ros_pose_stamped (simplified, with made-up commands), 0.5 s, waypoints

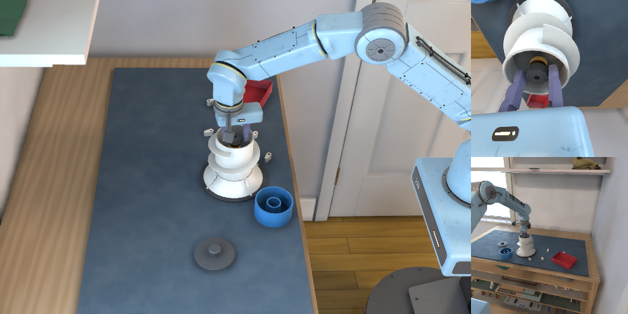R 673 -69 153, 0 0 -100, 98 19 0, 39. Base. Camera 732 1052 1158, -5 -72 -69, -100 4 4
pose: {position: {x: 0.6728, y: -0.0687, z: 0.1532}, orientation: {x: -0.638, y: -0.770, z: -0.001, w: 0.001}}
gripper: {position: 0.0385}
base: {forward: 0.0000, left: 0.0000, turn_left: 0.000}

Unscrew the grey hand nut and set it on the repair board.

pose: {position: {x: 0.6645, y: -0.0876, z: 0.1534}, orientation: {x: -0.961, y: -0.276, z: -0.001, w: 0.000}}
base: {forward: -0.0001, left: 0.0000, turn_left: 0.000}
